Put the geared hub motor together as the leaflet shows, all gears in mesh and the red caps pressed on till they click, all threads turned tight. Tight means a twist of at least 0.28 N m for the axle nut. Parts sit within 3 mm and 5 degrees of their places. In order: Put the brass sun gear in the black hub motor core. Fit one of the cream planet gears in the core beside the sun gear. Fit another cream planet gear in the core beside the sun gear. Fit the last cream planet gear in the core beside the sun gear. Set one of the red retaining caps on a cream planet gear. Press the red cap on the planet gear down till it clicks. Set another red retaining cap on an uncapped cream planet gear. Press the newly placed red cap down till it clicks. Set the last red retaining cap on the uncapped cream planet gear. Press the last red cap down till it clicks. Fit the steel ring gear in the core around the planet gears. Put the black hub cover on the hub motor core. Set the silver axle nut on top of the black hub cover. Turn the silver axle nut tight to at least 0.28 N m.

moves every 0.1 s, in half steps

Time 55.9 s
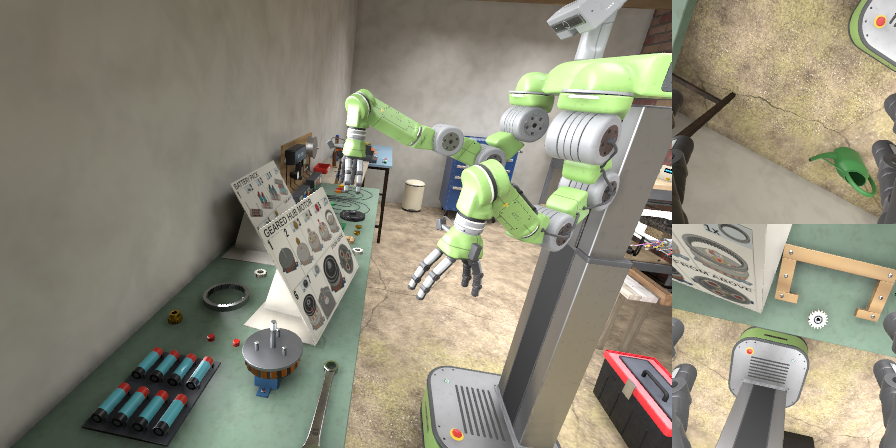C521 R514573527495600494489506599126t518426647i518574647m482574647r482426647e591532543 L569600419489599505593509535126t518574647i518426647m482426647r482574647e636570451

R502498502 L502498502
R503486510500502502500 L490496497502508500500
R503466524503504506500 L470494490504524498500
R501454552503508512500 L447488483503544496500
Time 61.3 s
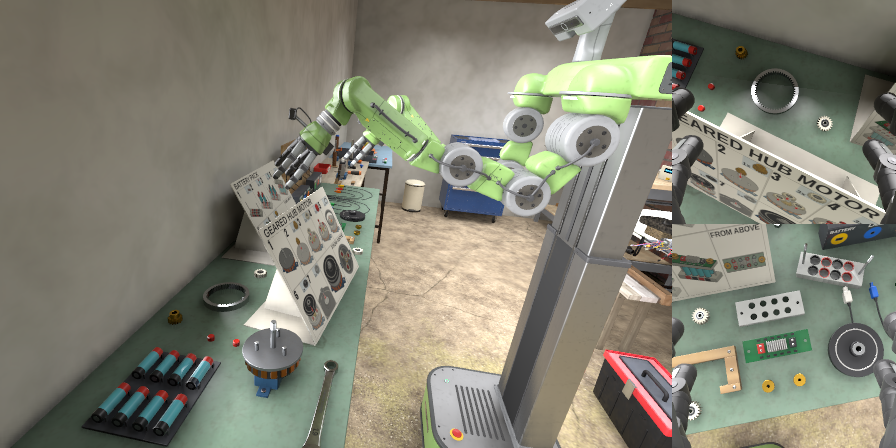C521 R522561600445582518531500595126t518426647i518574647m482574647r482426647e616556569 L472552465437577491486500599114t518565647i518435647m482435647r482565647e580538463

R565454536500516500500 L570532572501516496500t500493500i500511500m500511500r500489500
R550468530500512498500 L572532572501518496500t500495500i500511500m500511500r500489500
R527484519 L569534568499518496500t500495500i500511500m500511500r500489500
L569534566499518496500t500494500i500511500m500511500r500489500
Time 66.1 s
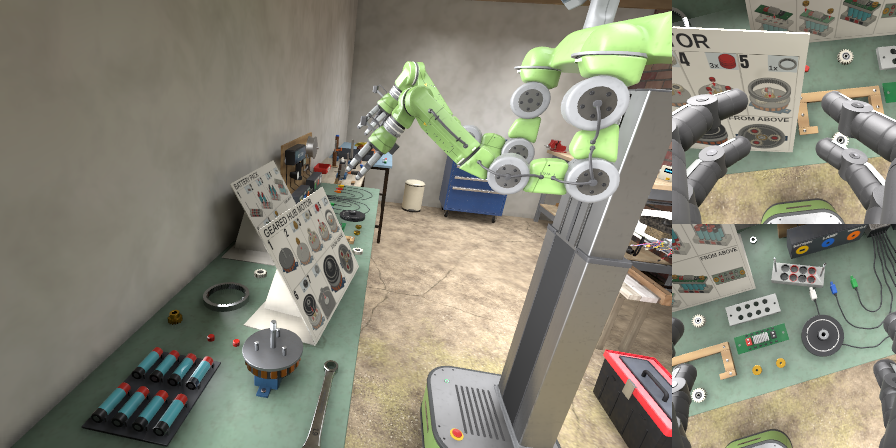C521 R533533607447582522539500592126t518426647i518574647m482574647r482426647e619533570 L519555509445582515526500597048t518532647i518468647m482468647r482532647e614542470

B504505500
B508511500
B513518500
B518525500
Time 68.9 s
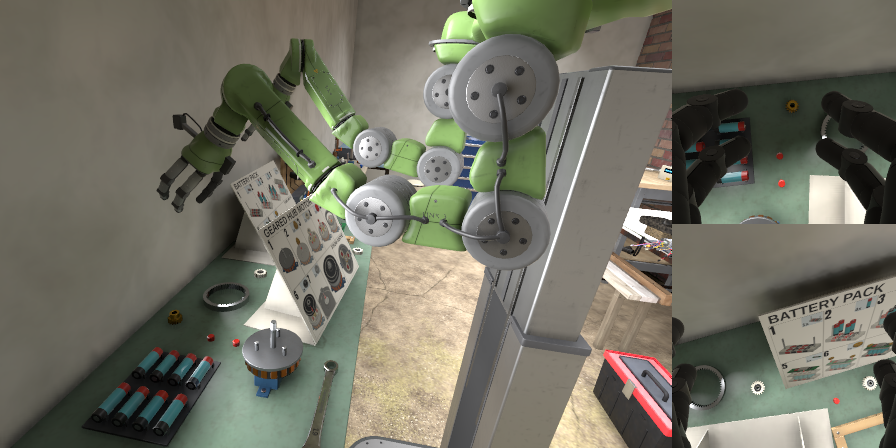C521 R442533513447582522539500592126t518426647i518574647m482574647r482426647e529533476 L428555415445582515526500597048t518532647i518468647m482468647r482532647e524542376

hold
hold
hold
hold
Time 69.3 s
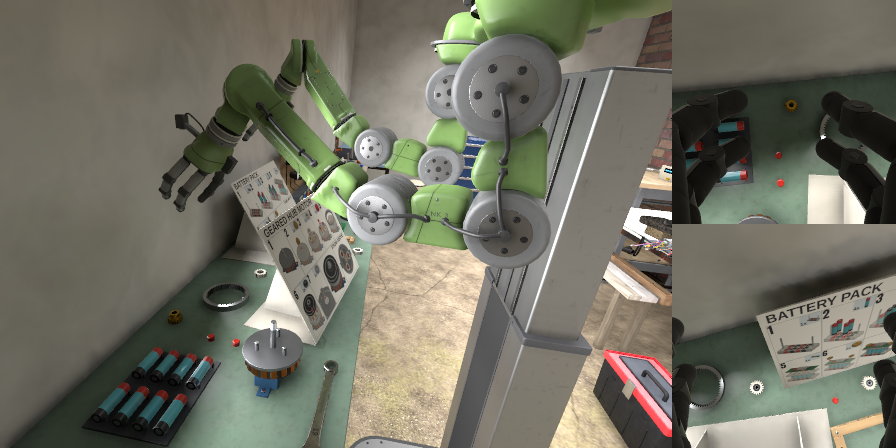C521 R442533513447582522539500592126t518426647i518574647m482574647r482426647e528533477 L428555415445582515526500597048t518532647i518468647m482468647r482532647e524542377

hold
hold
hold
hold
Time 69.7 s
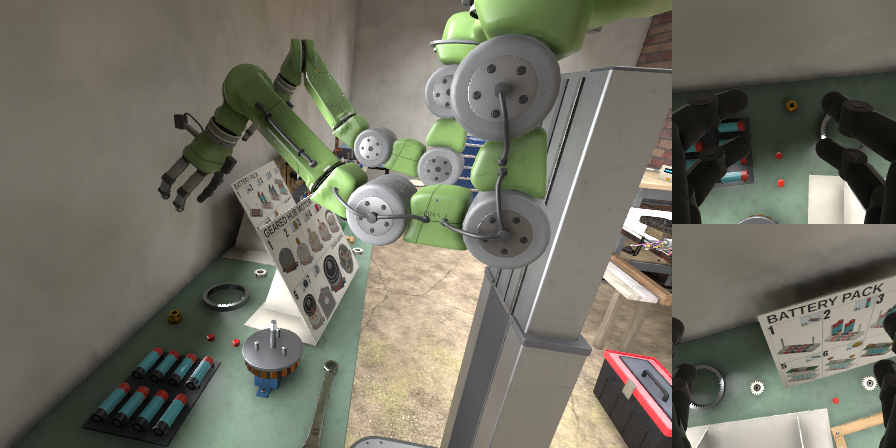C521 R442533513447582522539500592126t518426647i518574647m482574647r482426647e528533476 L428555415445582515526500597048t518532647i518468647m482468647r482532647e524542377

L494520501e502500498
L482544502500502500500
L472570503500504500500
L468586506500504502500
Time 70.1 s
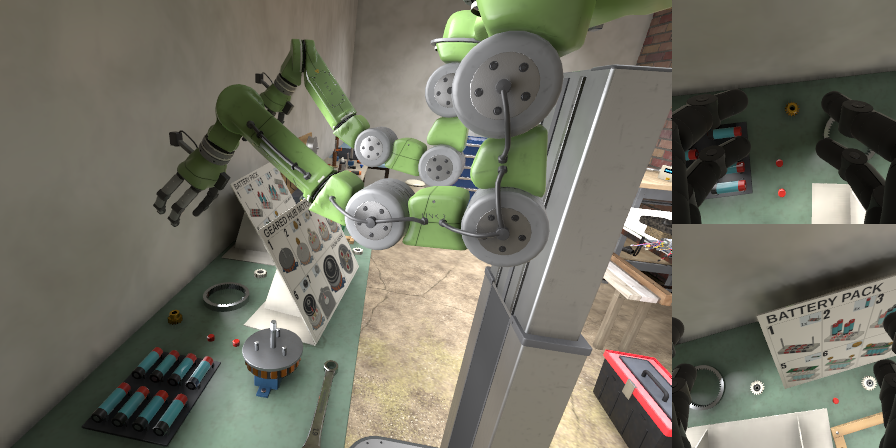C521 R442533513447582522539500592126t518426647i518574647m482574647r482426647e529532476 L424566416445582515528500596048t518532647i518468647m482468647r482532647e523544376

L471594508500504502500
L473594509500504502500
L477594511502506502500
L477596511502506502500
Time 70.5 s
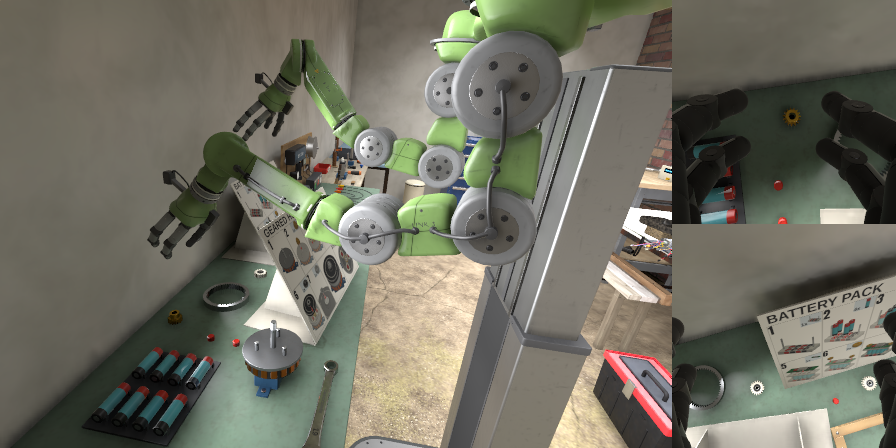C521 R442533513447582522539500592126t518426647i518574647m482574647r482426647e529532476 L418586419445582518531500595048t518532647i518468647m482468647r482532647e522550377

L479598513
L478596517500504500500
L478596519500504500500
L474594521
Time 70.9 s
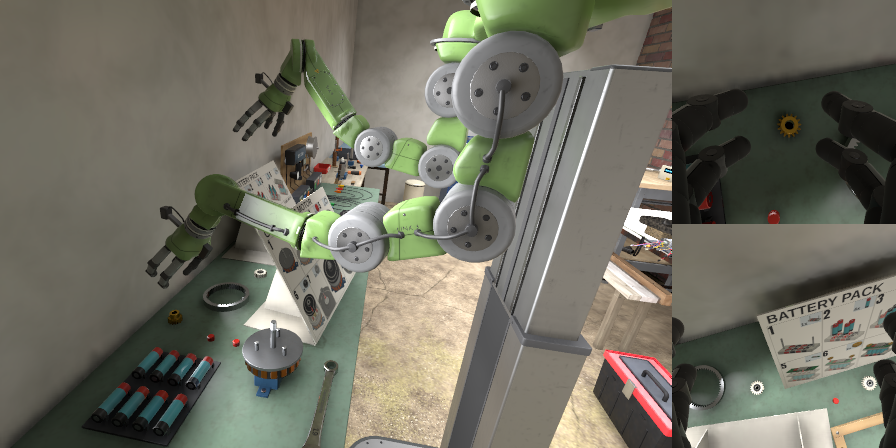C521 R442533513447582522539500592126t518426647i518574647m482574647r482426647e529532476 L413607422446582519533500594048t518532647i518468647m482468647r482532647e518555379

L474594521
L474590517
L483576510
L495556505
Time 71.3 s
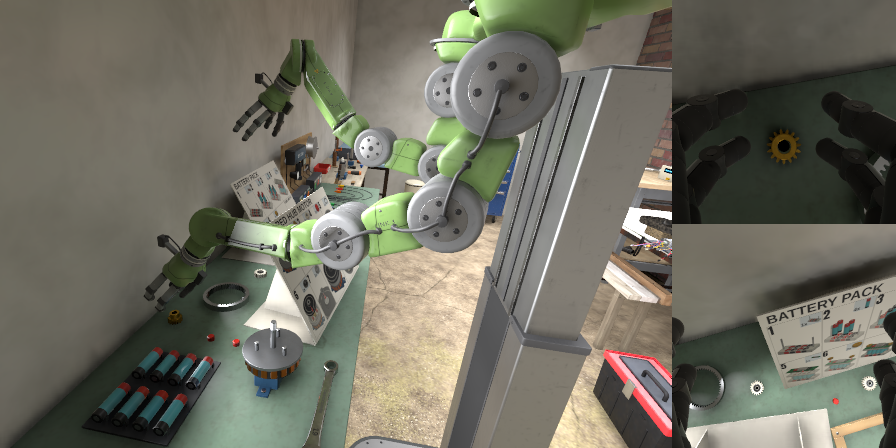C521 R442533513447582522539500592126t518426647i518574647m482574647r482426647e529532476 L408624426446582519533500594048t518532647i518468647m482468647r482532647e511557382

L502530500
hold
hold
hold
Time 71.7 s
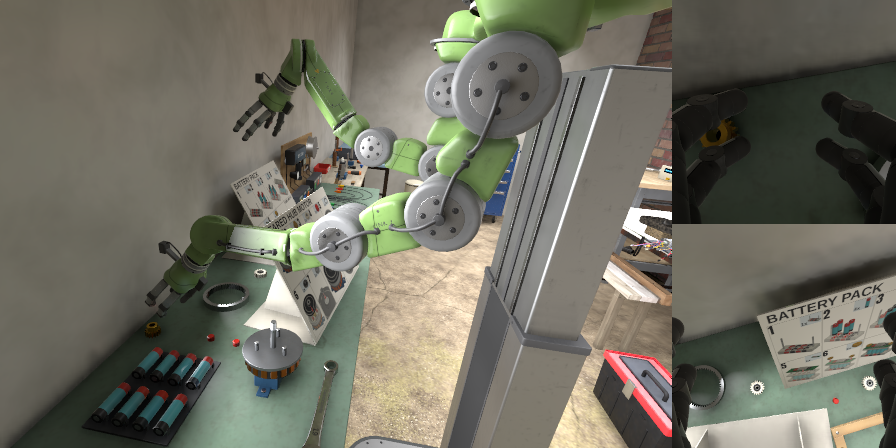C521 R442533513447582522539500592126t518426647i518574647m482574647r482426647e529532476 L408627426446582519533500594048t518532647i518468647m482468647r482532647e510557382

L494492485500494500500
L486488471500486500500
L478490454500480500500
L475500445500476500500e481486494
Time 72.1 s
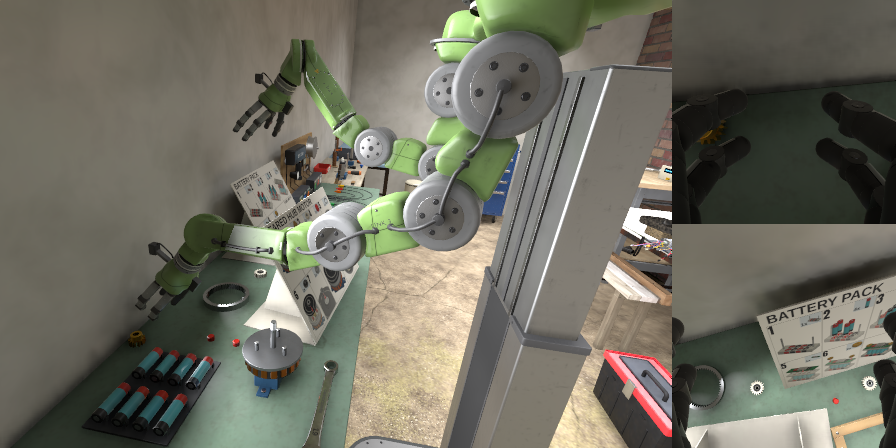C521 R442533513447582522539500592126t518426647i518574647m482574647r482426647e529532476 L404625419444582513523500597048t518532647i518468647m482468647r482532647e509557382

L477504448500478500500
L483504460500484500500
L491500477
hold
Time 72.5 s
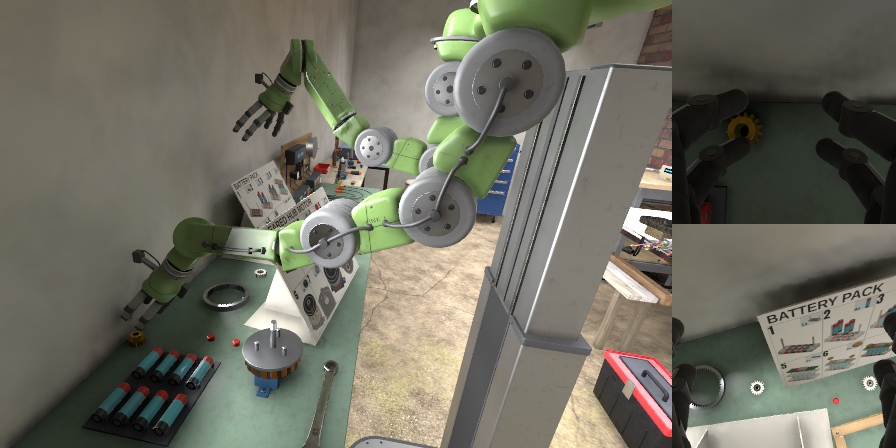C521 R442533513447582522539500592126t518426647i518574647m482574647r482426647e529532476 L401626412444582508514500599048t518532647i518468647m482468647r482532647e506555380

L502498498
hold
L503500496500500498500t500497500i500503500m500503500r500497500
L509510475498504486500t500491500i500509500m500509500r500491500
L513520456495508474500t500487500i500512500m500512500r500488500
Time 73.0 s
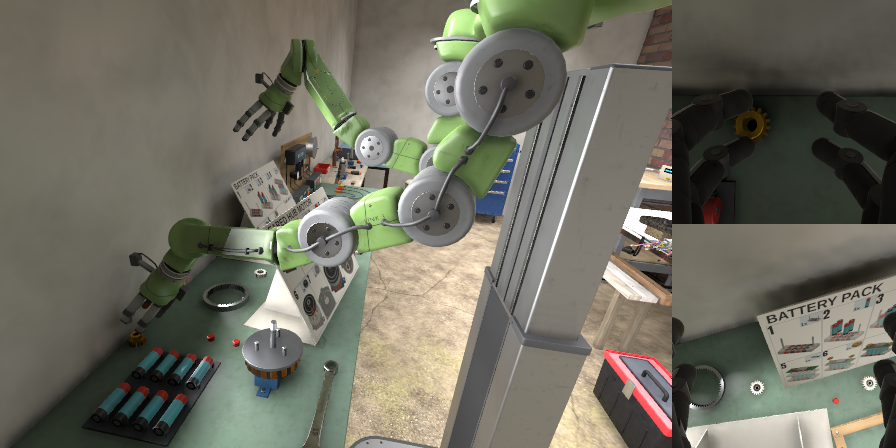C521 R442533513447582522539500592126t518426647i518574647m482574647r482426647e529532476 L402628409449586508516500599037t518526647i518473647m482473647r482527647e505554380

L512528452495508472500t500487500i500512500m500512500r500488500
L511534460497506476500t500489500i500512500m500512500r500488500
L509532477498504484500t500496498i500506498m500506498r500494498
L505524491t500498500i500502500m500502500r500498500
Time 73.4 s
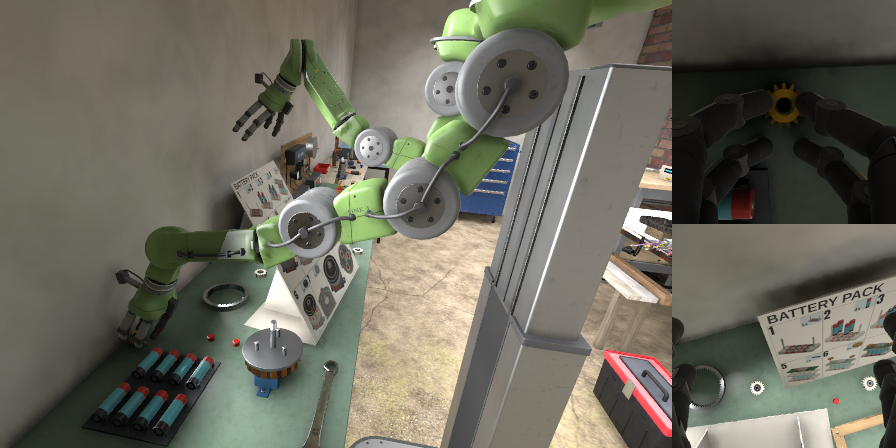C521 R442533513447582522539500592126t518426647i518574647m482574647r482426647e529532476 L403634403462592508520500598015t519515646i518485646m482485646r482515646e498550378

L506516497t500498500i500502500m500501500r500499500
Lt500493498i500508498m500507498r500493498
Lt500491497i500513496m500510497r500490497
Lt500490497i500514495m500509497r500491497
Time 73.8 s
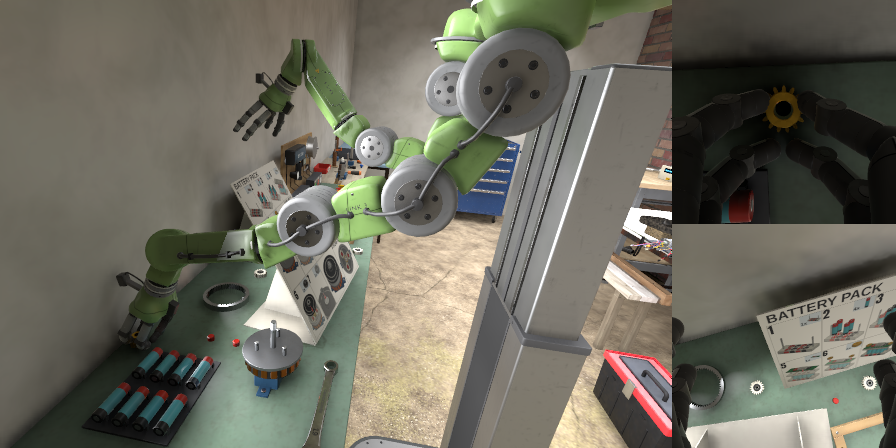C521 R442533513447582522539500592126t518426647i518574647m482574647r482426647e529532476 L403636403462592508520500598016t519515647i518483647m482492644r482508644e497550378

Lt500490496i500515494m500507497r500493497
Lt500489495i500516494m500506497r500494497
Lt500488495i500517494m500506497r500494497
hold
L502498498500500500500
hold
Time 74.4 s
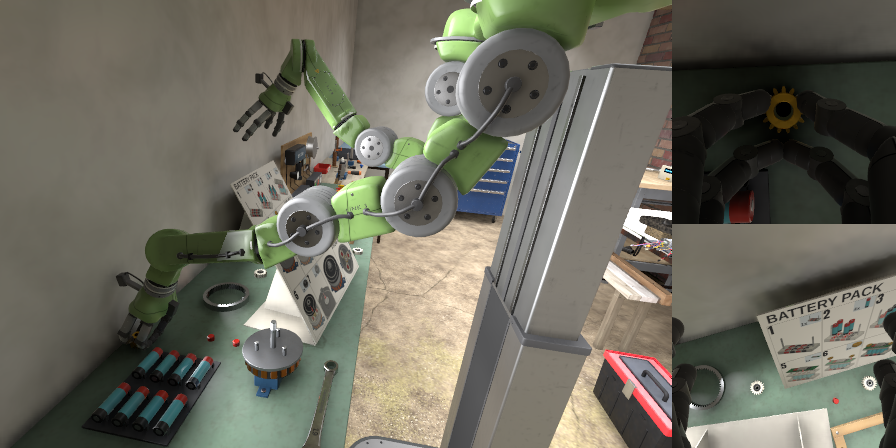C521 R442533513447582522539500592126t518426647i518574647m482574647r482426647e529532476 L403636403462592508520500598015t519515647i518484647m482494643r482506643e497550378

hold
hold
Lt500490496i500514495m500505498r500495498
Lt500496498i500506498m500502499r500498499
Lt500501500i500499500m500499500r500501500
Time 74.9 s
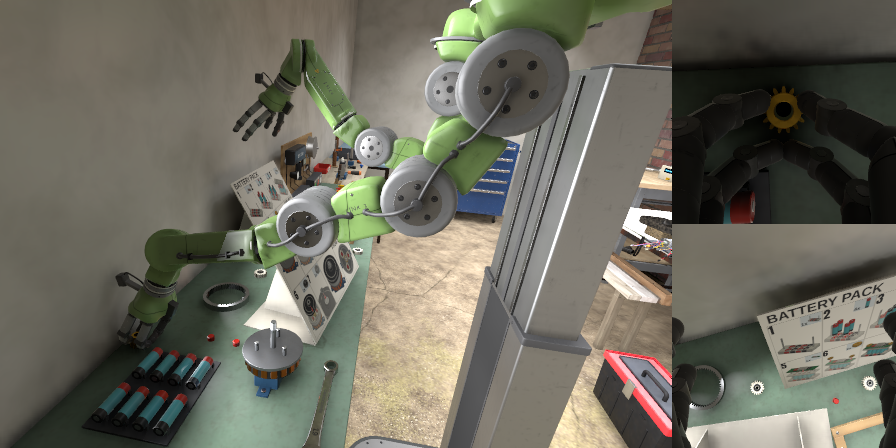C521 R442533513447582522539500592126t518426647i518574647m482574647r482426647e529532476 L403636403462592508520500598016t519516647i518483647m482493643r482507643e497550378

Lt500501500
Lt500501500i500498500m500498500r500502500
Lt500502500i500498500m500498500r500502500
Lt500504500i500496500m500495501r500505501
